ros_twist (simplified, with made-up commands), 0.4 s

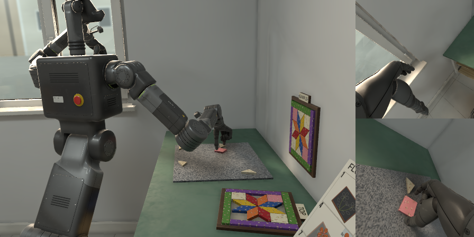R 444 -460 44, 0 0 -100, 98 -22 -1, 44, tips 15 7 125, 15 87 126, 7 44 74, -10 40 66, -21 39 59. L 388 199 478, 0 0 -100, -100 0 0, 96, tips 15 12 123, 21 -106 124, 4 -106 125, -13 -107 122, -28 -104 102. Base. Camera -929 -822 527, 89 39 -23, 39 -92 -4

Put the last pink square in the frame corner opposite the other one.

right_twist: {linear: {x: -0.004, y: 0.000, z: 0.000}, angular: {x: 0.00, y: 0.00, z: 0.00}}
right_gripper: {position: 0.044}
right_thumb: {thumb_x: 0.000, thumb_y: 0.000, thumb_z: 0.000}
right_index: {index_x: 0.000, index_y: 0.000, index_z: 0.000}
right_middle: {middle_x: 0.000, middle_y: 0.000, middle_z: 0.000}
right_ring: {ring_x: 0.000, ring_y: 0.000, ring_z: 0.000}
right_little: {little_x: 0.000, little_y: 0.000, little_z: 0.000}
left_twist: {linear: {x: 0.000, y: 0.000, z: 0.000}, angular: {x: 0.00, y: 0.00, z: 0.00}}
left_gripper: {position: 0.096}
left_thumb: {thumb_x: 0.000, thumb_y: 0.000, thumb_z: 0.000}
left_index: {index_x: 0.000, index_y: 0.000, index_z: 0.000}
left_middle: {middle_x: 0.000, middle_y: 0.000, middle_z: 0.000}
left_ring: {ring_x: 0.000, ring_y: 0.000, ring_z: 0.000}
left_little: {little_x: 0.000, little_y: 0.000, little_z: 0.000}
cmd_vel: {linear: {x: 0.000, y: 0.000}, angular: {z: 0.000}}
